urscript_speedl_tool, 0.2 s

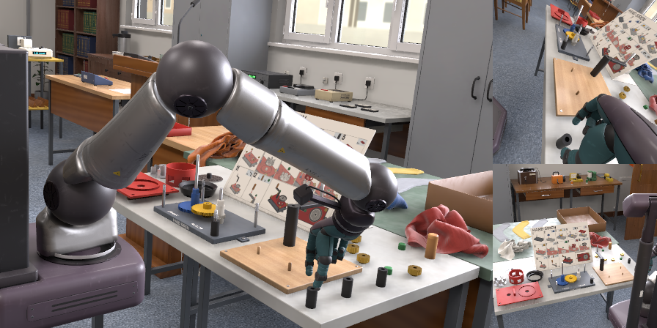R 158 439 1014, -14 99 -2, -15 0 99, 25, tips 15 19 125, 15 75 126, 6 43 74, -10 40 66, -21 39 59. Base. Camera 489, 2 23 97, 100 -8 0

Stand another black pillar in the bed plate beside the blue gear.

speedl(in_tool([-0.013, -0.006, 0.054, 0.01, -0.04, 0.00]), a=5)
rq_move(210)
set_thumb([0.000, 0.000, 0.000])
set_index([0.000, 0.000, 0.000])
set_middle([0.000, 0.000, 0.000])
set_ring([0.000, 0.000, 0.000])
set_little([0.000, 0.000, 0.000])
set_base([0.000, 0.000, 0.00])
